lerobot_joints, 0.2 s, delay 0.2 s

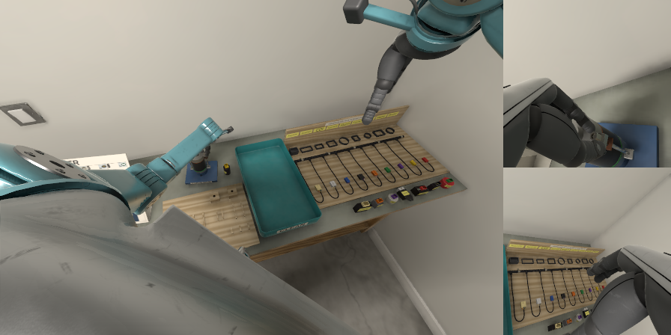R joints 90 5 -63 95 51 -112 73, 458 22 577, 0 0 -100, 100 0 0, 96, tips 15 -12 123, 21 106 124, 4 106 125. L joints 18 30 -8 70 -6 -80 83, 436 521 154, 1 0 -100, -15 -99 -1, 6, tips 16 -32 124, 15 -62 126, 7 -44 67. Torso joints 592. Base. Camera 76 41 782, 51 33 -79, 55 -84 0
{"right_j1.pos": 89.8, "right_j2.pos": 4.8, "right_j3.pos": -62.6, "right_j4.pos": 94.5, "right_j5.pos": 51.4, "right_j6.pos": -111.5, "right_j7.pos": 72.7, "right_grip.pos": 100, "right_thumb_x.pos": 15.0, "right_thumb_y.pos": -12.0, "right_thumb_z.pos": 123.1, "right_index_x.pos": 21.2, "right_index_y.pos": 105.6, "right_index_z.pos": 124.3, "right_middle_x.pos": 4.0, "right_middle_y.pos": 106.3, "right_middle_z.pos": 125.3, "left_j1.pos": 18.1, "left_j2.pos": 30.1, "left_j3.pos": -8.2, "left_j4.pos": 69.6, "left_j5.pos": -5.9, "left_j6.pos": -79.6, "left_j7.pos": 83.2, "left_grip.pos": 6, "left_thumb_x.pos": 15.5, "left_thumb_y.pos": -32.2, "left_thumb_z.pos": 124.5, "left_index_x.pos": 15.3, "left_index_y.pos": -62.2, "left_index_z.pos": 125.6, "left_middle_x.pos": 6.6, "left_middle_y.pos": -43.7, "left_middle_z.pos": 66.6, "t1.pos": 592.2, "forward.pos": 0.0, "left.pos": 0.0, "turn_left.pos": 0.0}

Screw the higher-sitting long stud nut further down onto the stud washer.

{"right_j1.pos": 89.9, "right_j2.pos": 4.7, "right_j3.pos": -62.5, "right_j4.pos": 94.4, "right_j5.pos": 51.4, "right_j6.pos": -111.6, "right_j7.pos": 72.7, "right_grip.pos": 100, "right_thumb_x.pos": 15.0, "right_thumb_y.pos": -12.0, "right_thumb_z.pos": 123.1, "right_index_x.pos": 21.2, "right_index_y.pos": 105.6, "right_index_z.pos": 124.3, "right_middle_x.pos": 4.0, "right_middle_y.pos": 106.3, "right_middle_z.pos": 125.3, "left_j1.pos": 18.2, "left_j2.pos": 31.8, "left_j3.pos": -9.3, "left_j4.pos": 72.1, "left_j5.pos": -4.0, "left_j6.pos": -81.8, "left_j7.pos": 83.5, "left_grip.pos": 5, "left_thumb_x.pos": 15.5, "left_thumb_y.pos": -32.4, "left_thumb_z.pos": 124.3, "left_index_x.pos": 15.3, "left_index_y.pos": -60.5, "left_index_z.pos": 125.6, "left_middle_x.pos": 6.6, "left_middle_y.pos": -43.8, "left_middle_z.pos": 72.7, "t1.pos": 591.2, "forward.pos": 0.1, "left.pos": -0.1, "turn_left.pos": 0.0}
